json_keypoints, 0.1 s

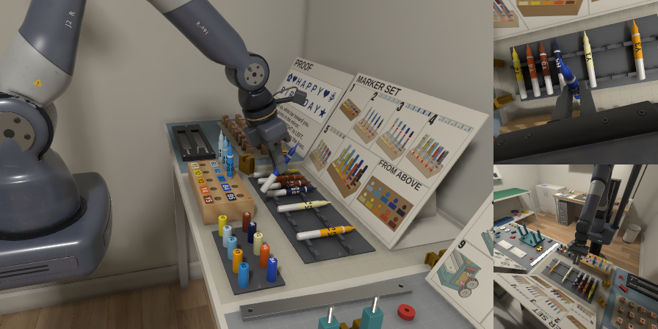R 537 37 110, 36 3 -93, 9 -100 0, 14. Base. Camera 247 -653 441, 27 87 -41, 96 -29 2
{"arm": {"points": [493.6, 33.9, 222.1, 535.2, 54.1, 110.1, 538.3, 20.5, 110.3]}, "base": [0.0, 0.0, 0.000]}

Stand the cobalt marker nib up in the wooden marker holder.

{"arm": {"points": [459.9, 42.8, 225.8, 520.2, 59.0, 122.8, 522.3, 39.2, 122.9]}, "base": [0.0, -0.1, 0.000]}
